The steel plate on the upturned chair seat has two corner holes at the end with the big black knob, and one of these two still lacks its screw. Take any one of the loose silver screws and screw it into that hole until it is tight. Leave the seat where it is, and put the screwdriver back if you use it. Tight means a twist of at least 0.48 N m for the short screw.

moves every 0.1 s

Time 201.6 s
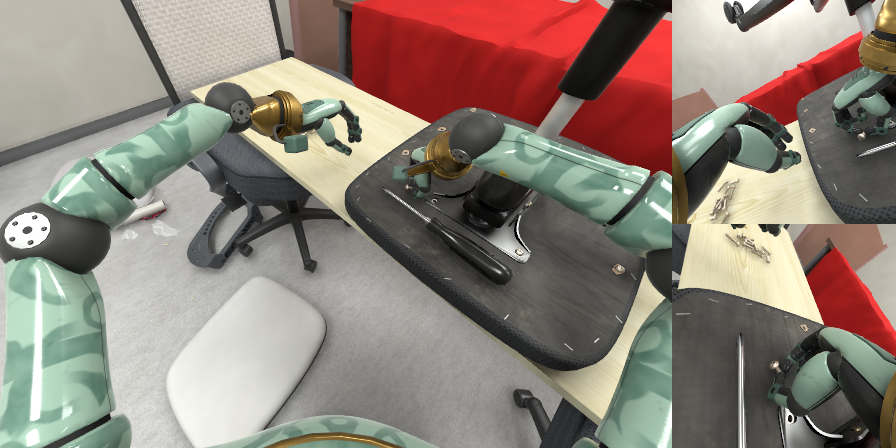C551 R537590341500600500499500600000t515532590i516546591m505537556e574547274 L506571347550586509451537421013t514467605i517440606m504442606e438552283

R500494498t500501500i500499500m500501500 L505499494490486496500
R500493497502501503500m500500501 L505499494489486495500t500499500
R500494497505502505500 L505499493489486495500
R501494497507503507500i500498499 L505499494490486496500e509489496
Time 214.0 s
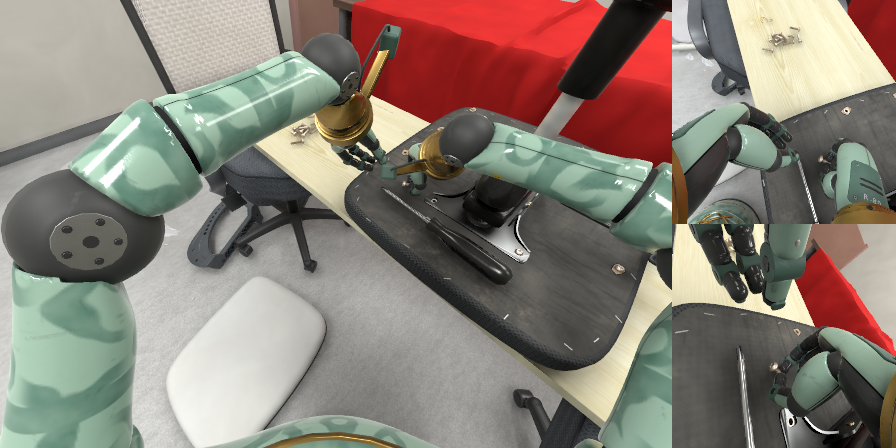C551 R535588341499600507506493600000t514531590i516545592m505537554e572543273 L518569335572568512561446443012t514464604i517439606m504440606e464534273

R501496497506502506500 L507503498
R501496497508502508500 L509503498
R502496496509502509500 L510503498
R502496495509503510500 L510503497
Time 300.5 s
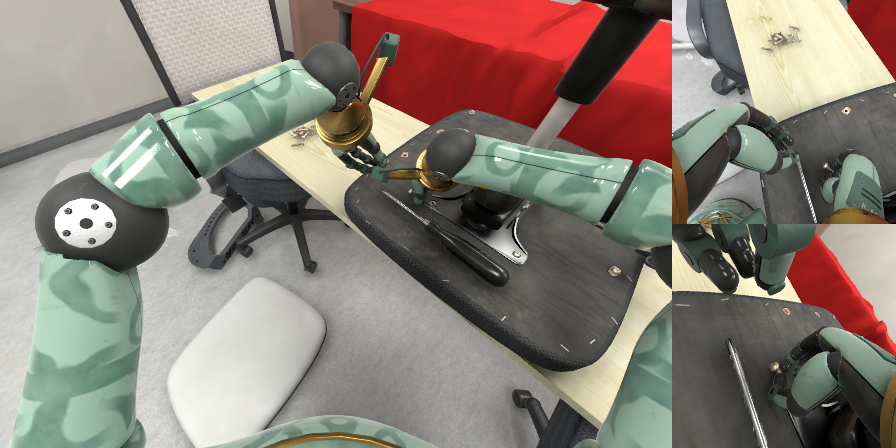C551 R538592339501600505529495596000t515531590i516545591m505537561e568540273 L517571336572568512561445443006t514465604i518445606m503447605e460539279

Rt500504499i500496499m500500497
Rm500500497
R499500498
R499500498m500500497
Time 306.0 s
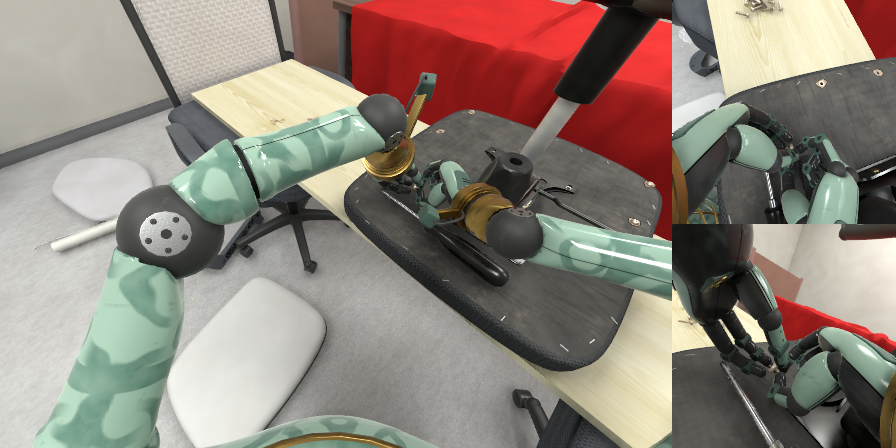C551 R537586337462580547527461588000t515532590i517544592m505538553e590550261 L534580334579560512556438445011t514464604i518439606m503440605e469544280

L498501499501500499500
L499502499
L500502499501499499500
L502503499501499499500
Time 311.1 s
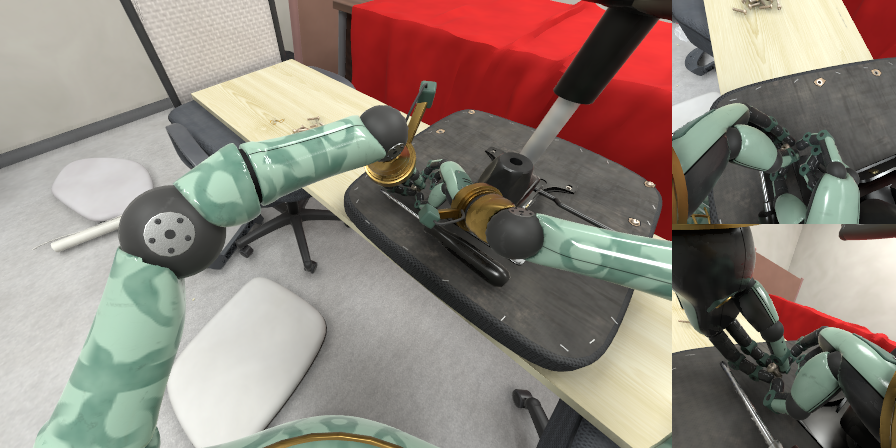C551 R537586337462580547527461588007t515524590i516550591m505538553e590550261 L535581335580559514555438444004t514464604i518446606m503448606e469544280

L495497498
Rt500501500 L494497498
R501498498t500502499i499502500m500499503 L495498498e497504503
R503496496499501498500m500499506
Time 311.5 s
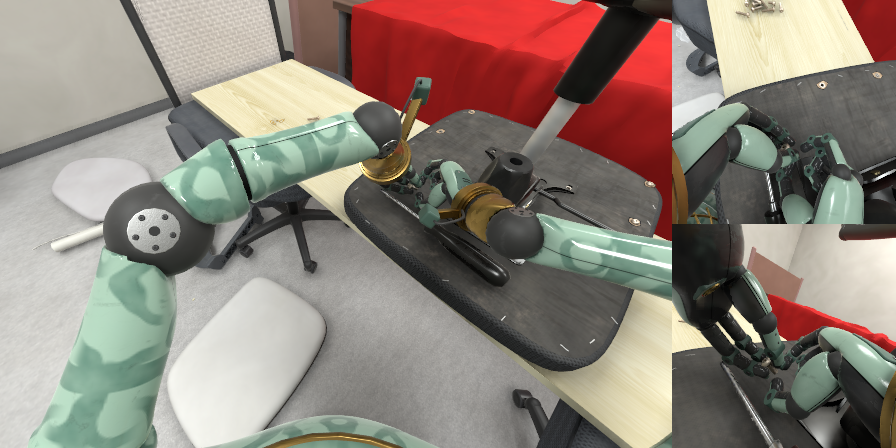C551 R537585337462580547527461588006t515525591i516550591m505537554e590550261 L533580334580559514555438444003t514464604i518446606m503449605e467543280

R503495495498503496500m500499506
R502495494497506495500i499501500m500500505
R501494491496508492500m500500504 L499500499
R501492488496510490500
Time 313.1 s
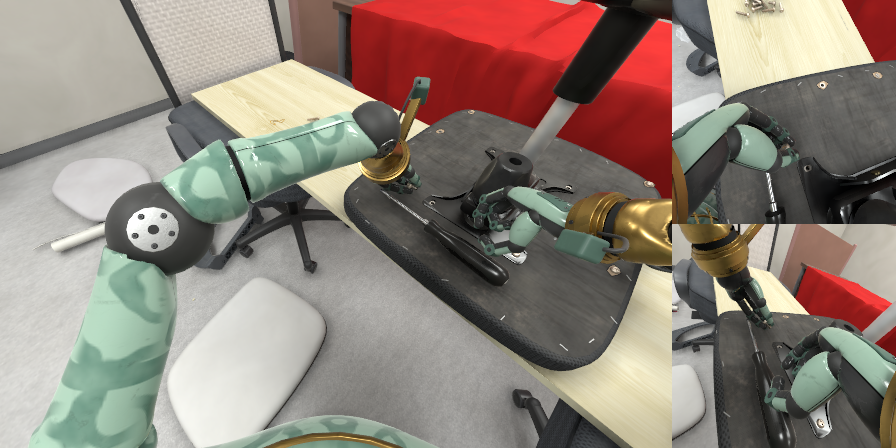C551 R549576304457590507500493600005t515527590i515552592m505536562e603561240 L533580335580559514555438444003t514464604i518446606m503449605e467544281

R513502491494489506500
R511501493496491504500
R508501495497494503500
R504501496497496502500
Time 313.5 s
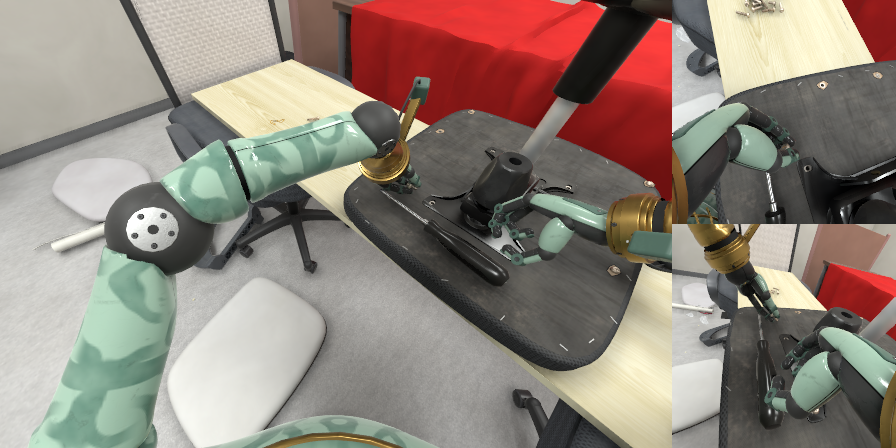C551 R554577301450586495487499599005t515527590i515552592m505536562e604566238 L533580335580559514555438444003t514464604i518446606m503449605e466544281

R501501498
R500500499
hold
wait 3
R499501499e500499500 L499501499e502499501
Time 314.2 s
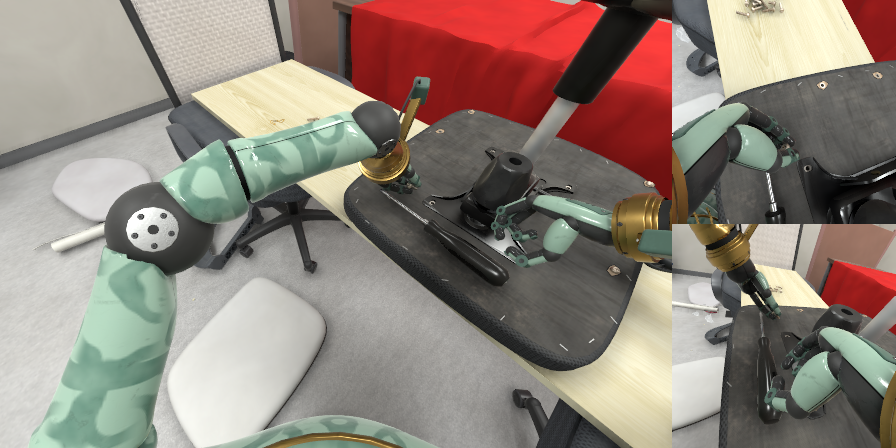C551 R555577301449586492485501599005t515527590i515552592m505536562e604566238 L533580335580559514555438444003t514464604i518446606m503449605e467544281

Re501497499 Le501496502
Re501495498 Le500493503
Re501494498 Le500492503
Re501492497 Le501490503
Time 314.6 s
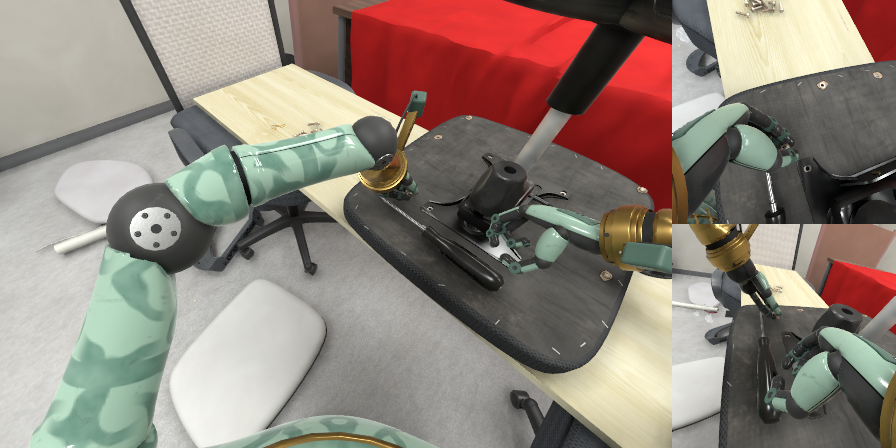C551 R555582301449586492485501599005t515527590i515552592m505536562e604569237 L533585335580559514555438444003t514464604i518446606m503449605e466545282

Re501491497 Le501489504
Re501490496 Le501488505
Re501489496 Le502488504
Re501488496 Le502488504
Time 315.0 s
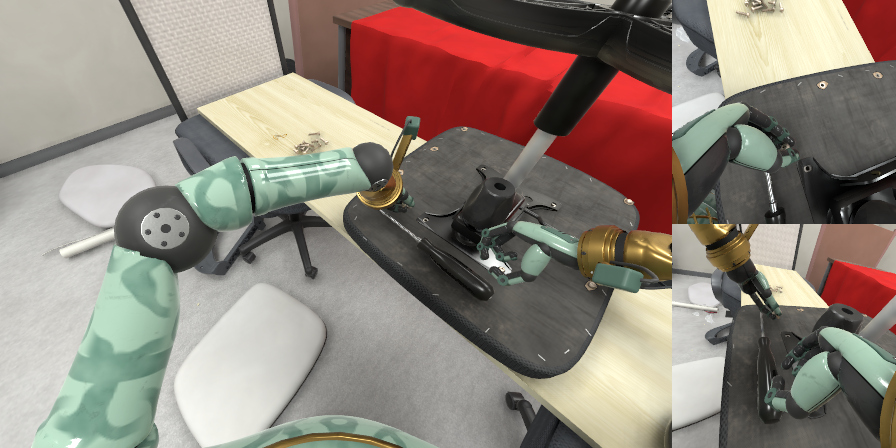C551 R555590301449586492485501599005t515527590i515552592m505536562e605573235 L533593335580559514555438444003t514464604i518446606m503449605e466547283

Re500487497 Le503488504
Re500487497 Le503488504
Re500487497 Le503490504
R499499499e500488498 Le504492503
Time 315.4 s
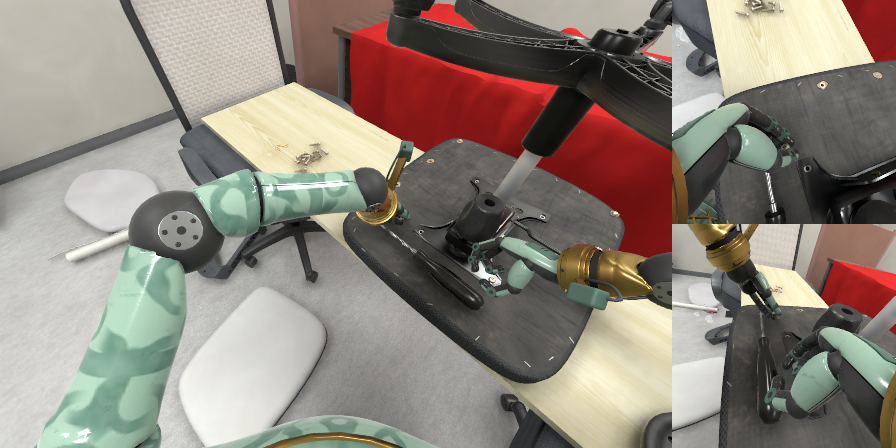C551 R555598301449586492485501599005t515527590i515552592m505536562e605576233 L533601335580559514555438444003t514464604i518446606m503449605e466549284

Re500489499 Le504493502
Re500490499 L499499498e503495502
R499499499e500492499 Le502497502
Re500494500
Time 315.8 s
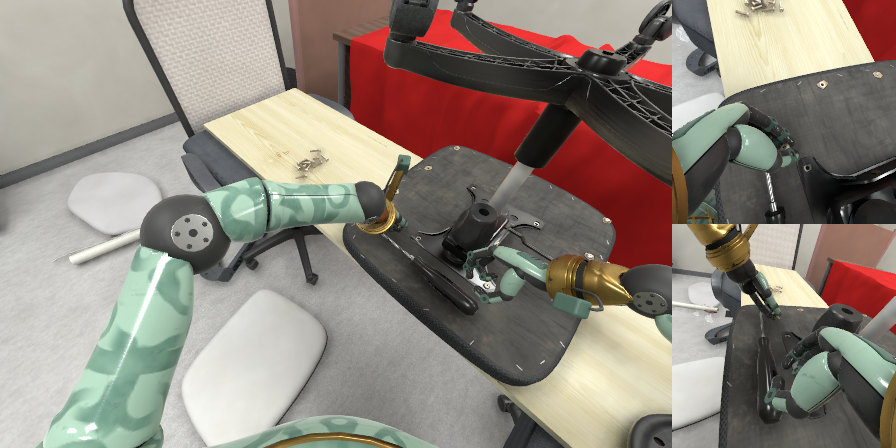C551 R555604301449586492485501599005t515527590i515552592m505536562e605578232 L533608334580559514555438444003t514464604i518446606m503449605e467551285

hold
hold
hold
hold
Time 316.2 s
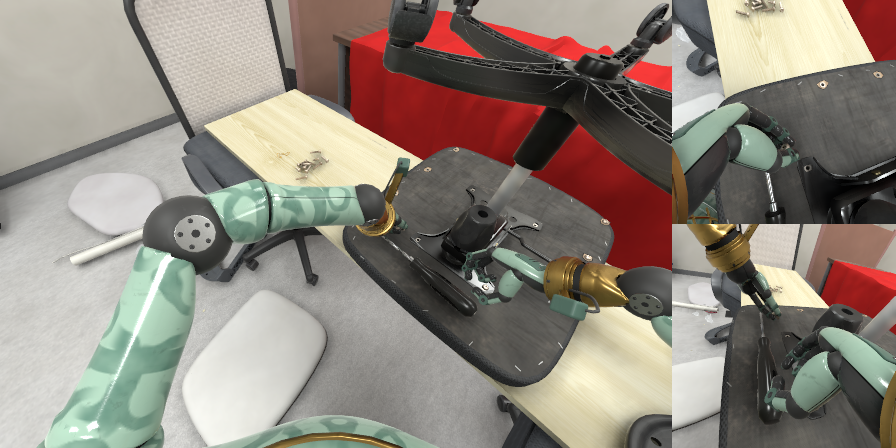C551 R555605301449586492485501599005t515527590i515552592m505536562e605578232 L533608334580559514555438444003t514464604i518446606m503449605e467552285

L499498499502502501500
L499498499503505503500
L499499499504508504500
L500498500505511505500
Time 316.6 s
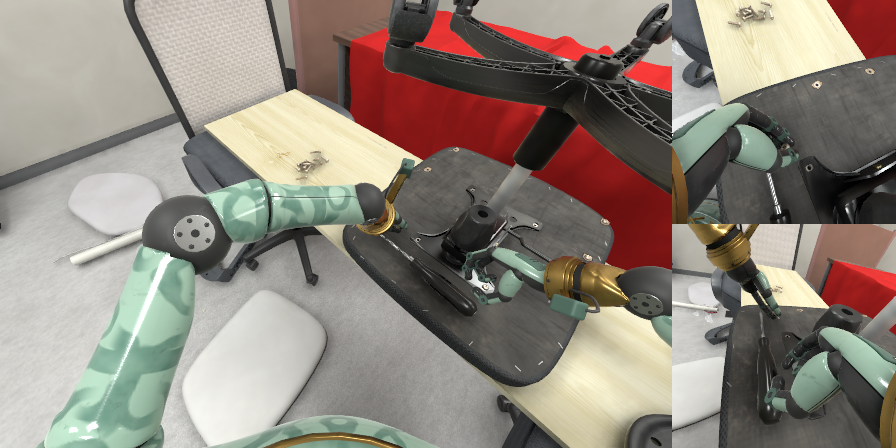C551 R555605301449586492485501599005t515527590i515552592m505536562e605578232 L533608334578562509553444436003t514464604i518446606m503449605e467552285

L500498500506513506500
L501498499507514507500
L501498499507515507500
L501498499507515507500
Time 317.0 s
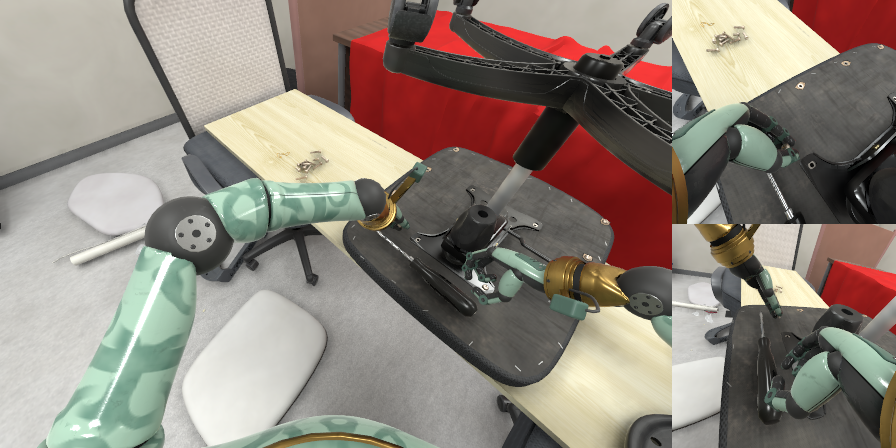C551 R555605301449586492485501599005t515527590i515552592m505536562e605578232 L534607335572570499542456421003t514464604i518446606m503449605e467552286

L502498499507514507500
L502499499507514508500
L502499499507515508500
L502499498507515507500
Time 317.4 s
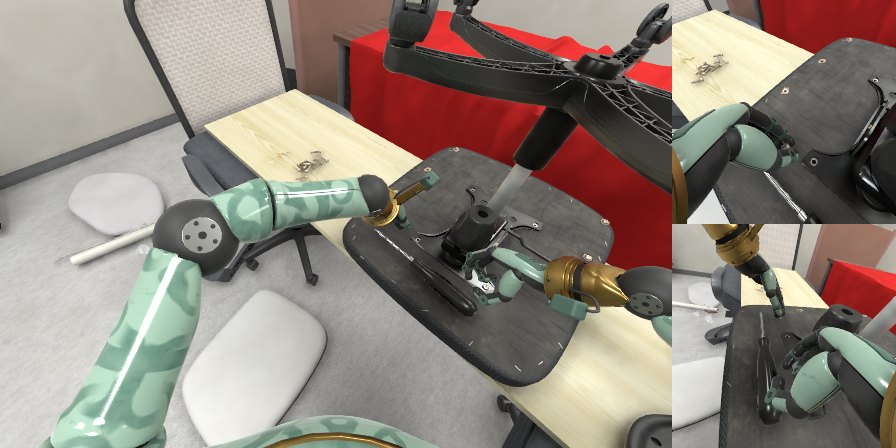C551 R555605301449586492485501599005t515527590i515552592m505536562e605578232 L535607334562578492527469409003t514464604i518446606m503449605e468553286

L502499498507514506500
L503499498507514507500
L503500498507515507500e504509503
L503500498507515507500
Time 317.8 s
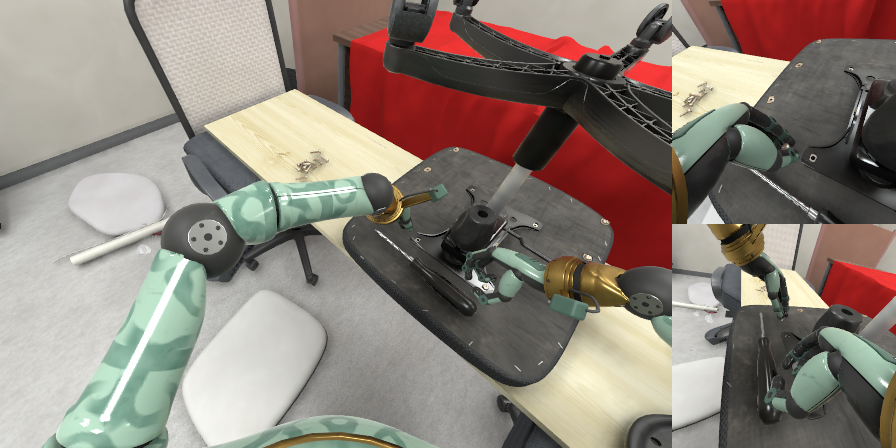C551 R555605301449586492485501599005t515527590i515552592m505536562e605578232 L536607334552585488511480403003t514464604i518446606m503449605e469555286

L502500499507514507500
L503500498507514507500
L503501498507515507500
L503501498507515507500
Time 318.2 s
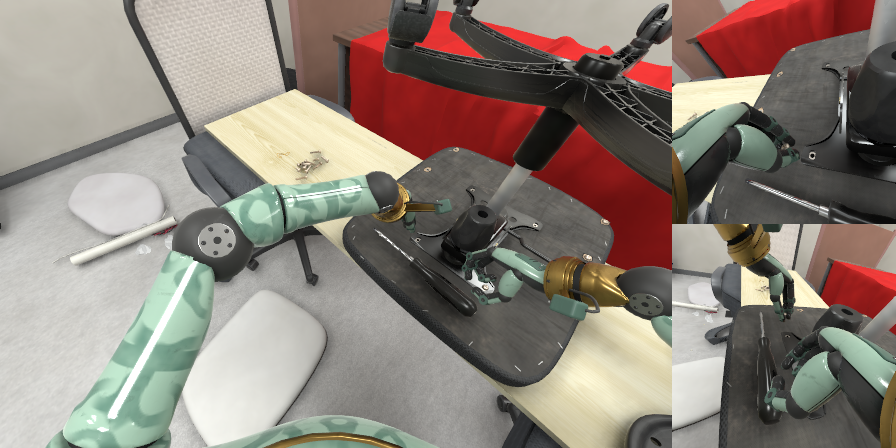C551 R555605301449586492485501599005t515527590i515552592m505536562e605578232 L538608334537592487487492401003t514464604i518446606m503449605e470557286

L503502497507514507500
L503502497507514507500
L504502497507514507500
L504503497507515507500
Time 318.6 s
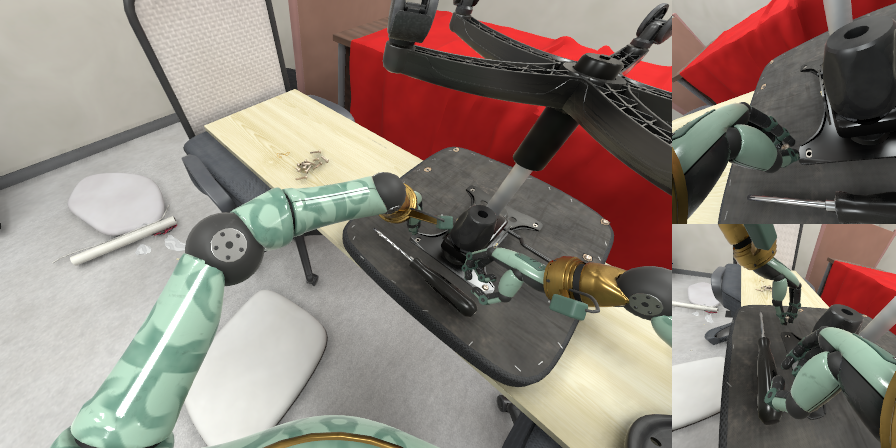C551 R555605301449586492485501599005t515527590i515552592m505536562e605578232 L539609333526596490469498405003t514464604i518446606m503449605e473558286

L503503497507515507500
L503503496507514507500
L503503496507514507500
L503504497507514507500
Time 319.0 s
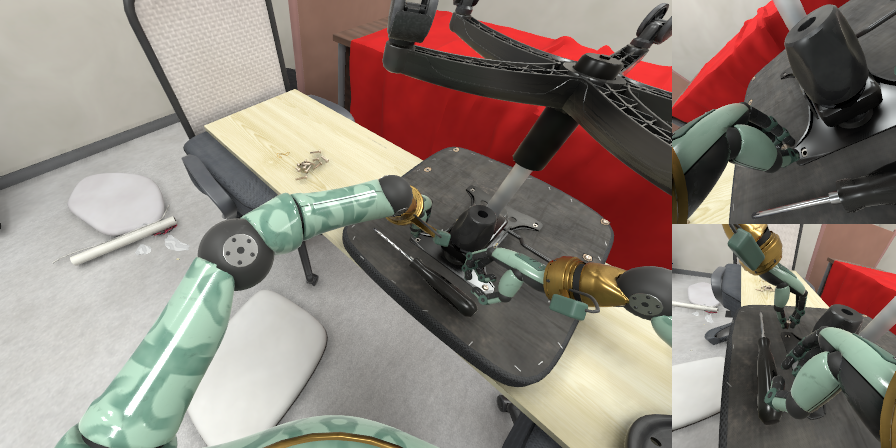C551 R555605301449586492485501599005t515527590i515552592m505536562e605578232 L541611333513599496448503414003t514464604i518446606m503449605e475560286

L503504497507513506500
L502503497506512506500
L502503497505510505500
L501503496503508504500
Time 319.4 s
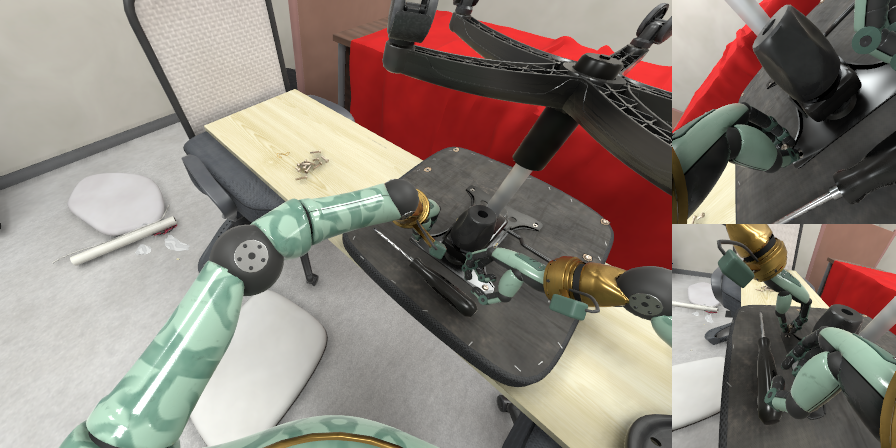C551 R555605301449586492485501599005t515527590i515552592m505536562e605578232 L542613332503600504432505427003t514464604i518446606m503449605e477562285

L500502497502505503500
L499501498502503501500
L499500498501502500500
hold
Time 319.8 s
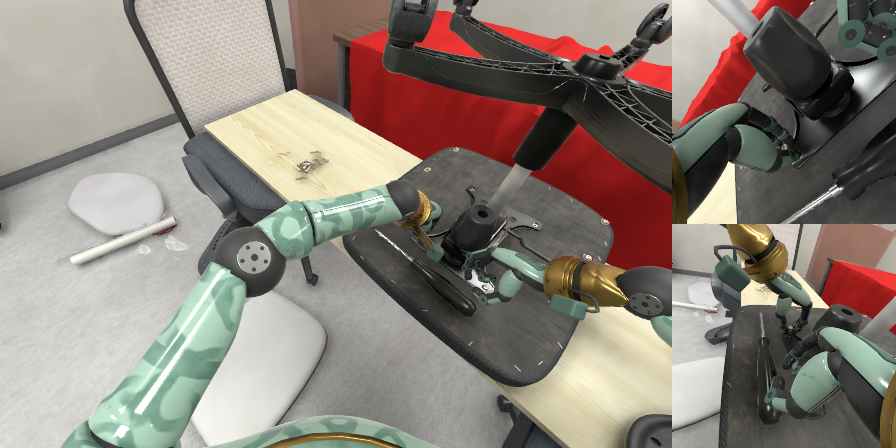C551 R555605301449586492485501599005t515527590i515552592m505536562e605578232 L543613332501600506429504430003t514464604i518446606m503449605e478563285

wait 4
L498499498
hold
hold
L498500498
hold
hold
L498501498499500499500
L498502498498500498500
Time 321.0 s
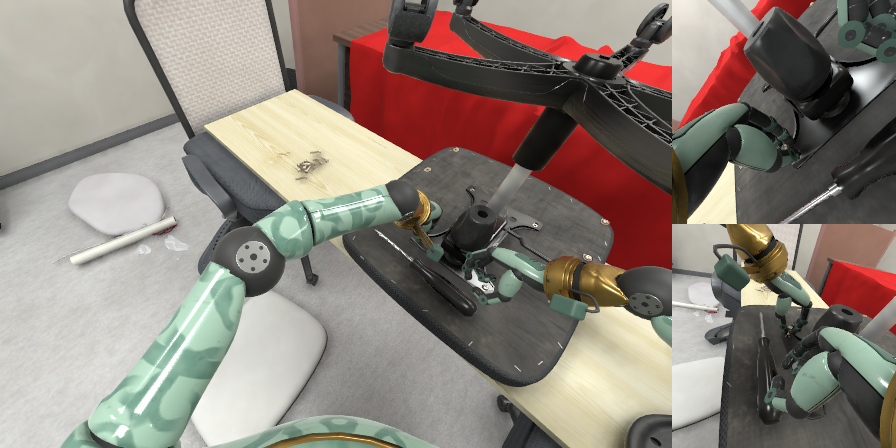C551 R555605301449586492485501599005t515527590i515552592m505536562e605578232 L542613332501600505429504430003t514464604i518446606m503449605e478563285

L498502498499500498500
L498502498499500498500
L498502498
L499502498
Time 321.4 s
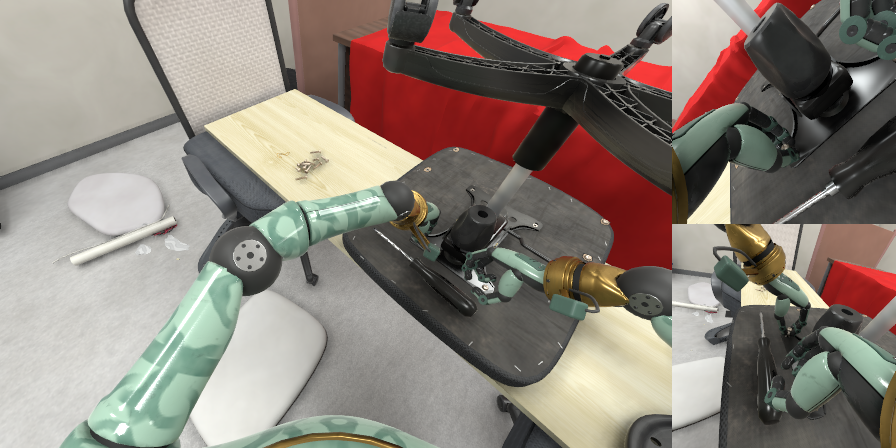C551 R555605301449586492485501599005t515527590i515552592m505536562e605578232 L542614332504600503429505430003t514464604i518446606m503449605e477564286

hold
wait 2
L498500498
L498501498
hold
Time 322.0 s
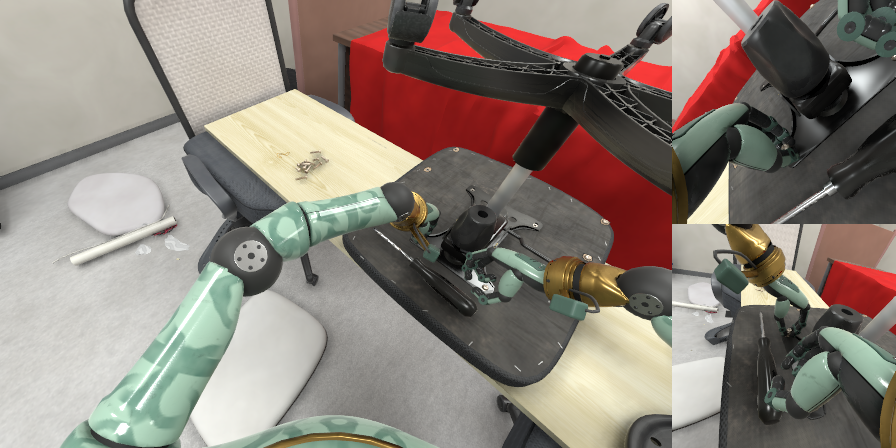C551 R555605301449586492485501599005t515527590i515552592m505536562e605578232 L542615332504600503429505430003t514464604i518446606m503449605e477564286

hold
hold
L498501498
Le502506501
hold
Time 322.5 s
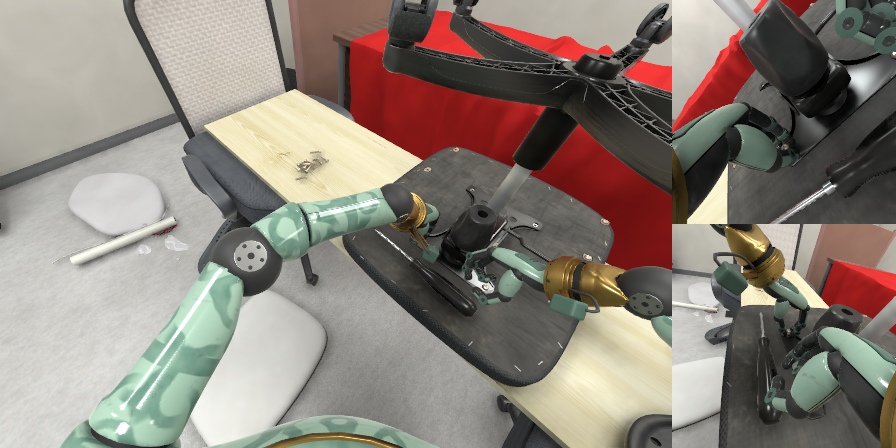C551 R555605301449586492485501599005t515527590i515552592m505536562e605578232 L542615332504600503429505430003t514464604i518446606m503449605e476565286

hold
hold
L499499498
hold
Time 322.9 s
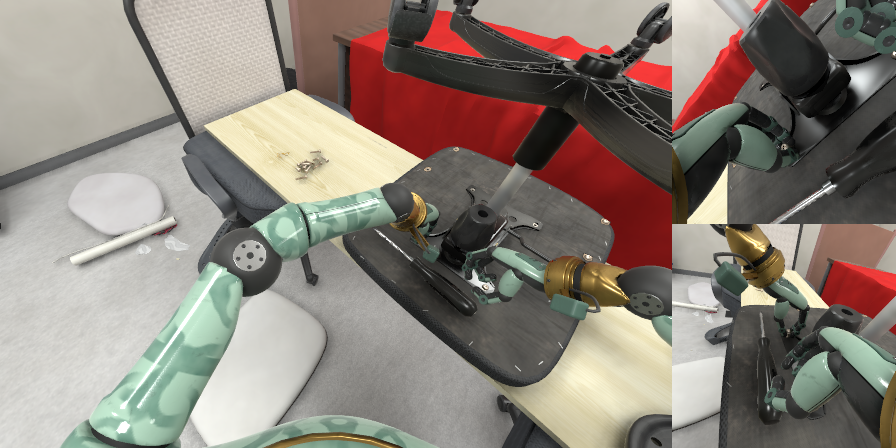C551 R555605301449586492485501599005t515527590i515552592m505536562e605578232 L542615332504600503429505430003t514464604i518446606m503449605e476565286

hold
Lt500502500i500499500m500498500
hold
hold
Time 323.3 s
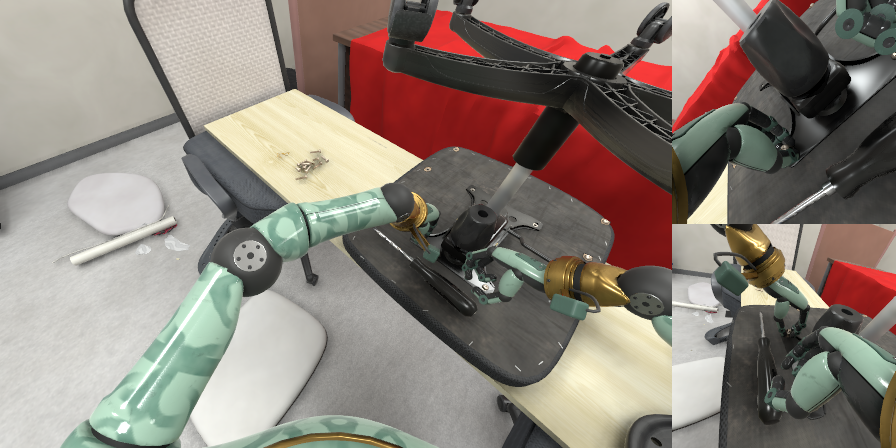C551 R555605301449586492485501599005t515527590i515552592m505536562e605578232 L543615332504600503429505430005t514465604i518446606m503448605e477565286

hold
hold
hold
hold
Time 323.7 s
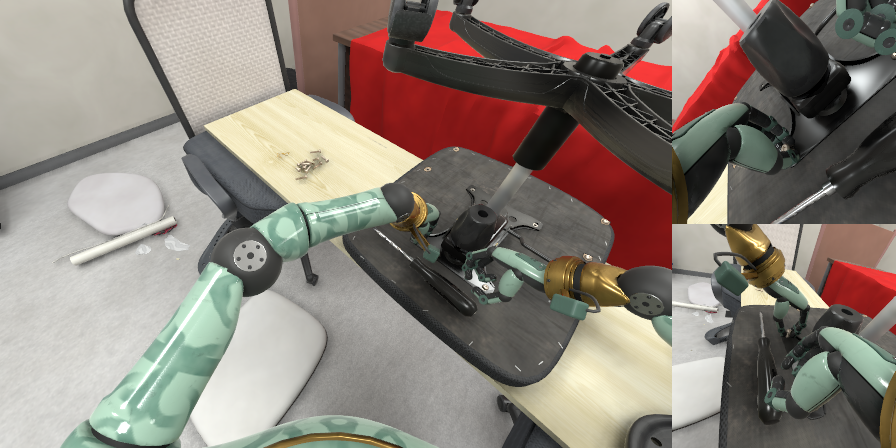C551 R555605301449586492485501599005t515527590i515552592m505536562e605578232 L543615332504600503429505430007t514466604i518446606m503447605e477565286

hold
hold
L498500498
hold
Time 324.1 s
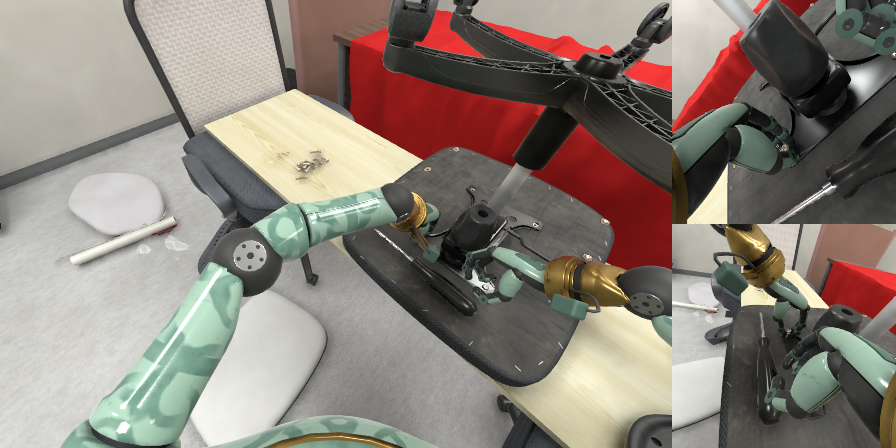C551 R555605301449586492485501599005t515527590i515552592m505536562e605578232 L542615332504600503429505430007t514466604i518446606m503447605e476565286

hold
hold
hold
L499500498
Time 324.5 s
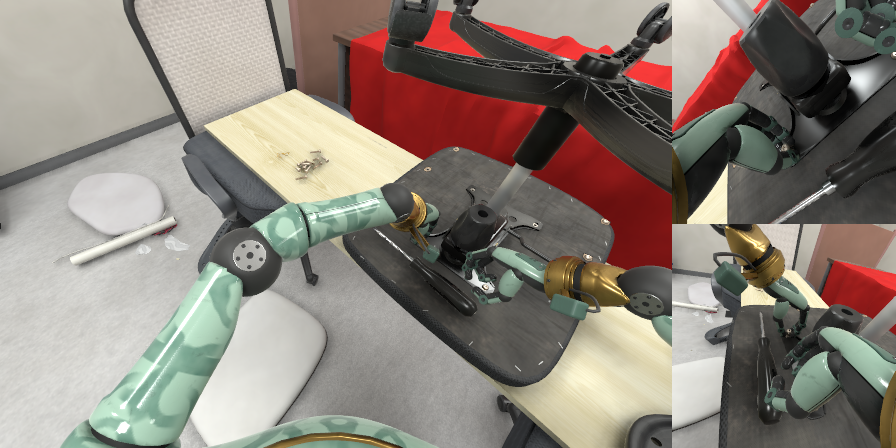C551 R555605301449586492485501599005t515527590i515552592m505536562e605578232 L542615332504600503429505430007t514466604i518446606m503447605e476565286

hold
hold
L498500498
hold
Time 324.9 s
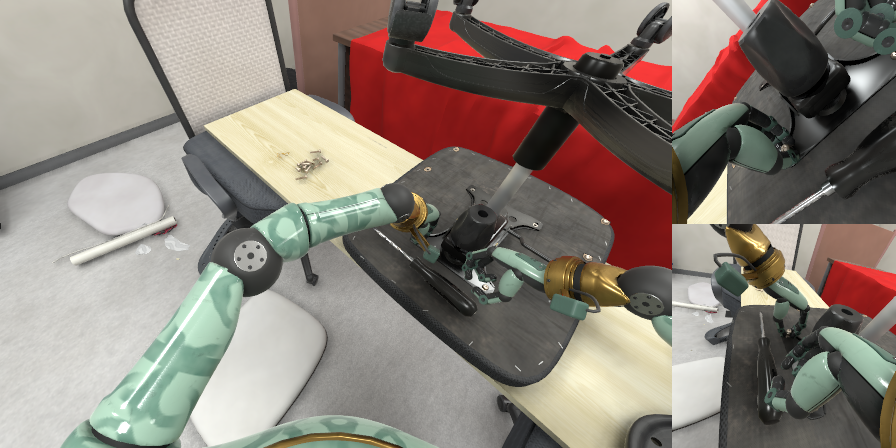C551 R555605301449586492485501599005t515527590i515552592m505536562e605578232 L543615332504600503429505430007t514466604i518446606m503447605e476565286

L498500499
hold
L499500498
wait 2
Lt499505501i500498500m500498500
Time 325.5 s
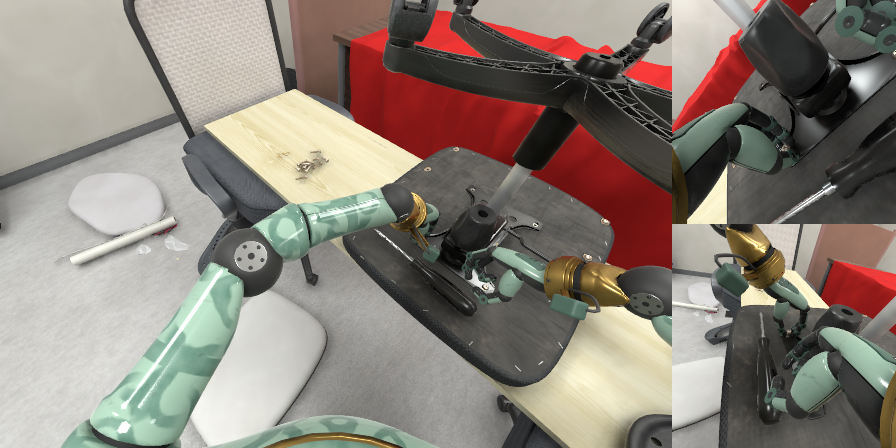C551 R555605301449586492485501599005t515527590i515552592m505536562e605578232 L543615332504600503429505430007t514466604i518445606m503447605e477565286

hold
Lt498506501
Lt499505501i500499500
Lt500501500
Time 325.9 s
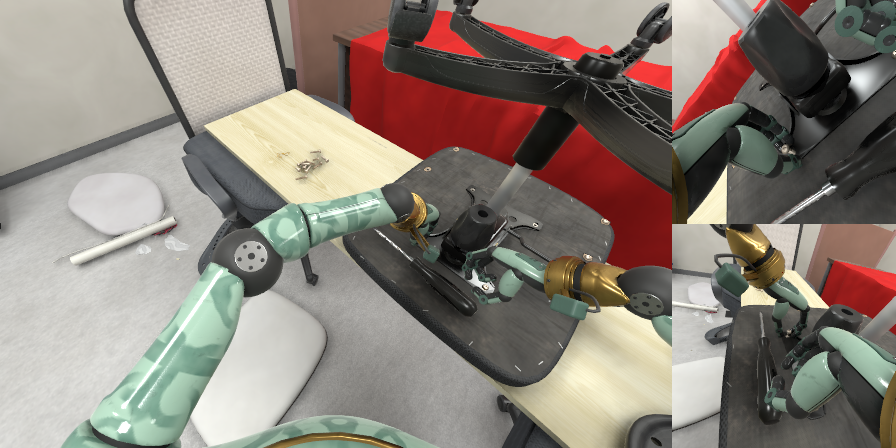C551 R555605301449586492485501599005t515527590i515552592m505536562e605578232 L543615332504600503429505430015t513472605i518443606m503446605e477565286

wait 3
Lt500499500
hold
hold
L498498499
L498497500
L498496499
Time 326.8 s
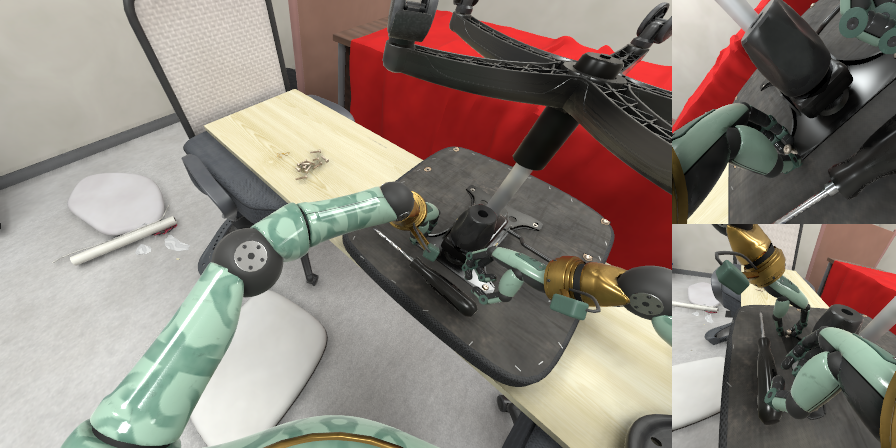C551 R555605301449586492485501599005t515527590i515552592m505536562e605578232 L542614333504600503429505430013t513470605i518443606m503446605e477565286

L498496498
L498495499
L498493499
L499490497
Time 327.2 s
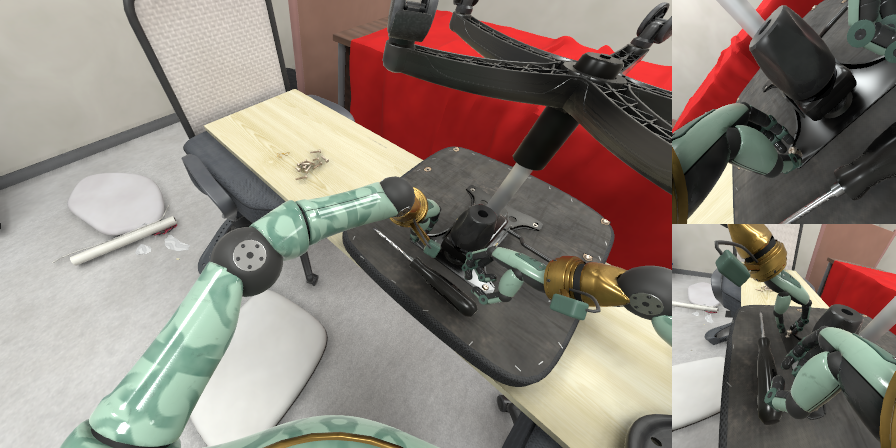C551 R555605301449586492485501599005t515527590i515552592m505536562e605578232 L542613333504600503429505430013t513470605i518443606m503445605e477564286

L499489496
L498493496
hold
hold
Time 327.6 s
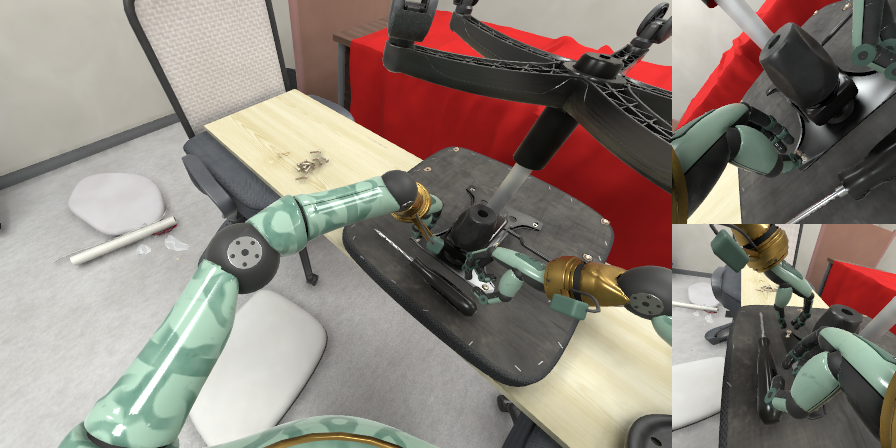C551 R555605301449586492485501599005t515527590i515552592m505536562e605578232 L542609332504600503429505430013t513470605i518443606m503445605e476562286

hold
R506498490 L495494492t499512500i502496500m502494500
R514496480 L491489484500501501500t499520500i502488500m502485500
R520494470 L491489473499504502500t500522500i502485500m502483500e485484500
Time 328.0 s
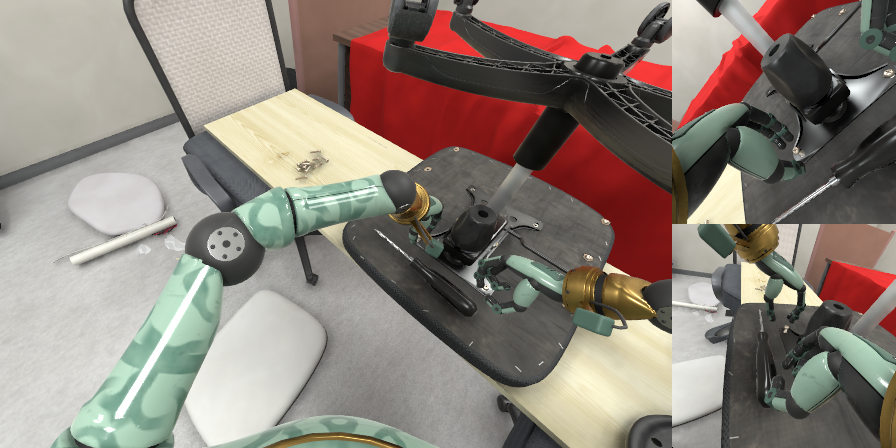C551 R559603295449586492485500599005t515527590i515552592m505536562e604583228 L540606327503600503428504431033t512483605i519437606m505437606e473558286

R524494465 L494493463498505503500e488485499
R522495468 L504496460498504502500
R518496475 L513499463498503501500
R513497482 L517502470
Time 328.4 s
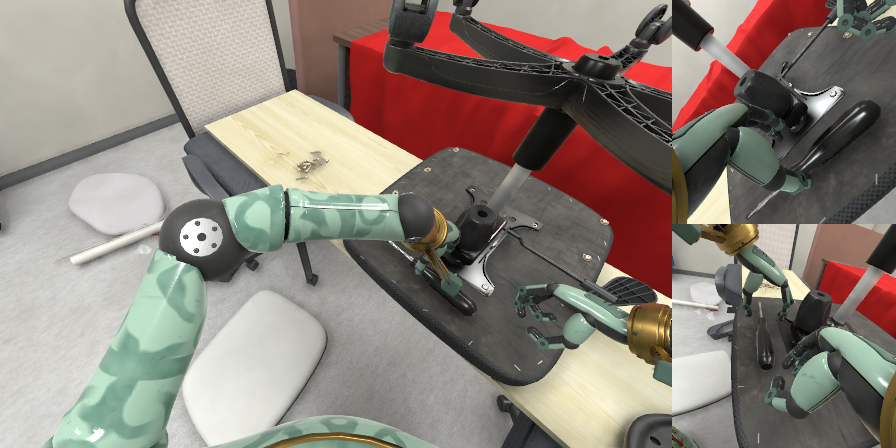C551 R569602283449586493485500599005t515527590i515552592m505536562e600594219 L544605312500600500424501435053t513494605i520428606m505428605e471551284

R508498488 L515502478
R503498493 L510501485
L506500490500500500500
L503500494
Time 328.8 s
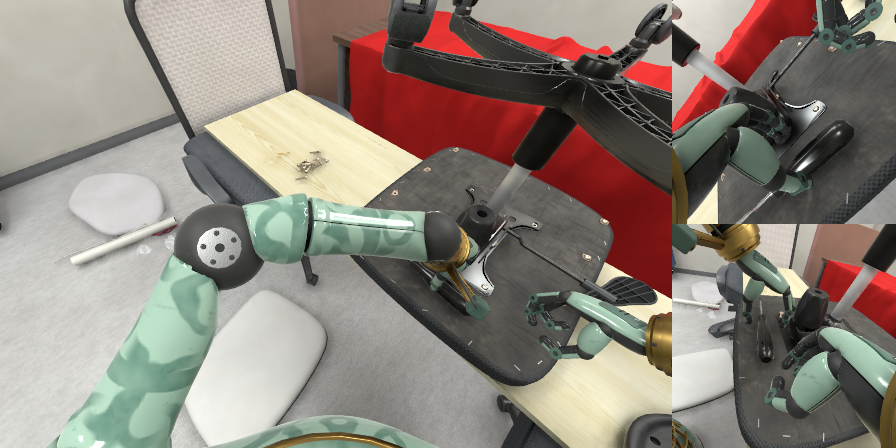C551 R570601281449586492485500599005t515527590i515552592m505536562e599596217 L548606306500600500424500435053t513494605i520428606m505428605e476550281

hold
hold
hold
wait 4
L499505499
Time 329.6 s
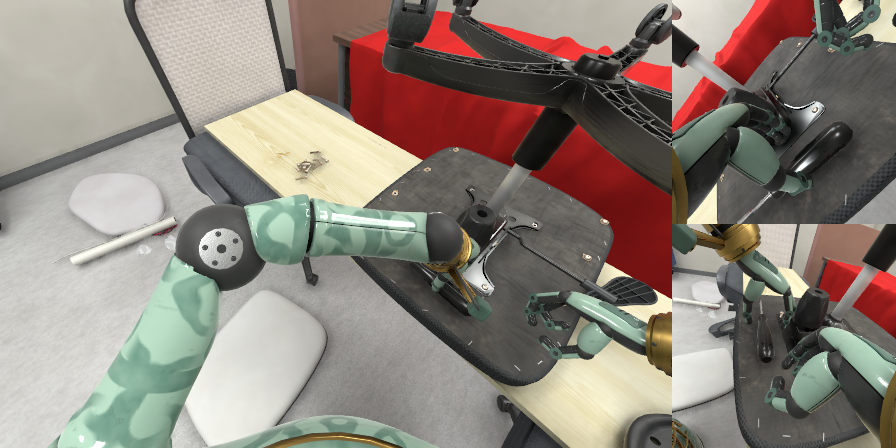C551 R570601281449586492485501599005t515527590i515552592m505536562e599596217 L549606306500600500424500435053t513494605i520428606m505428605e477550281

L499510499
L499514499
L498516499500501500500
L498515499
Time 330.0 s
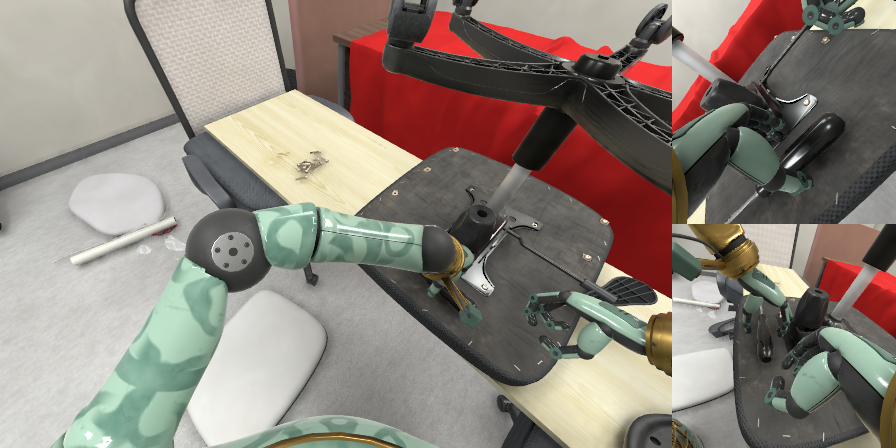C551 R570601281449586492485501599005t515527590i515552592m505536562e599596217 L548612306500600500424500436053t513494605i520428606m505428605e477552282

L498513499
L499509499
L499505499
L499502499
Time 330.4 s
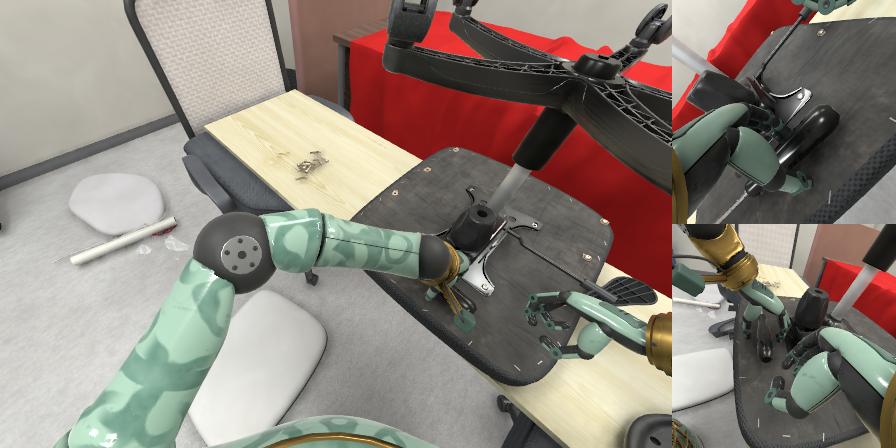C551 R570601281449586492485501599005t515527590i515552592m505536562e599596217 L548616306500600500424500436053t513494605i520428606m505428605e478553282

hold
hold
Lt501493500i498506500m498506500
Lt502480500i498515500m498513501
Lt503473499i499517499m498517498
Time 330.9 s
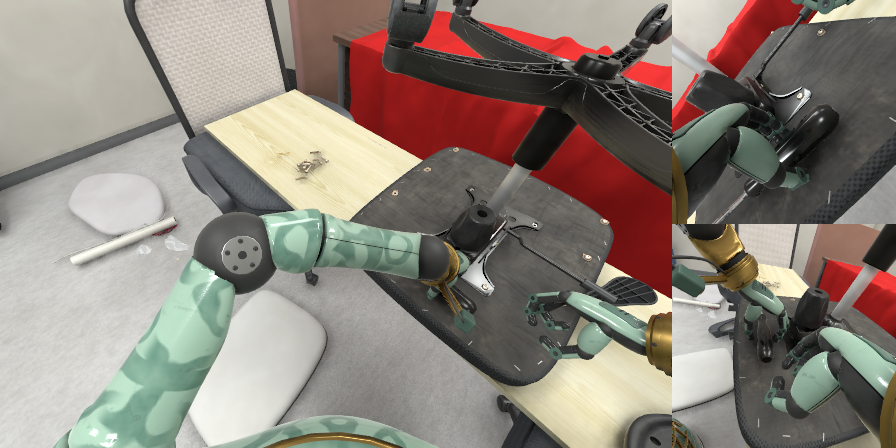C551 R570601281449586492485501599005t515527590i515552592m505536562e599596217 L548616306500600500424500436035t514484605i518437606m504436606e478553282

Lt503471495i500520496m500519494
Lt504470491i499519494m500518492
Lt503468487i499519493m501517491
R499500499 Lt502469486i498518492m501516490
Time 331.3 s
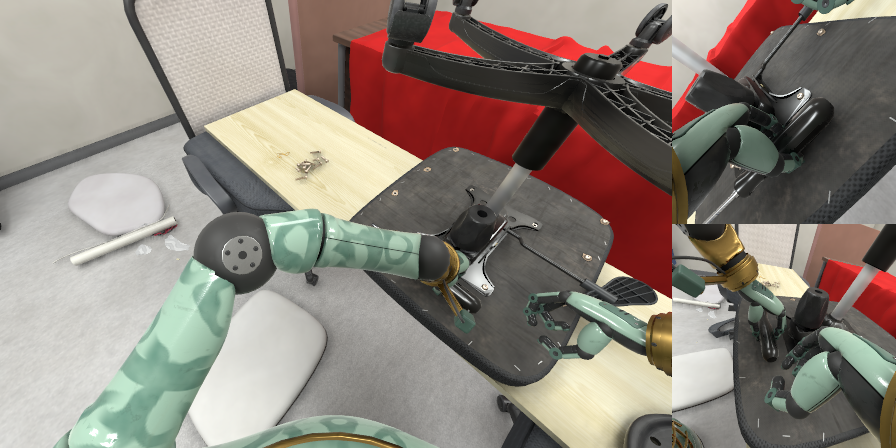C551 R570601281449586492485501599005t515527590i515552592m505536562e599596217 L548616306500600500424500436011t517470604i519446604m504447602e478553282

Lt501469485m501516490
Lt499469484
Lt500477487i499513494
Lt501478486i499514493
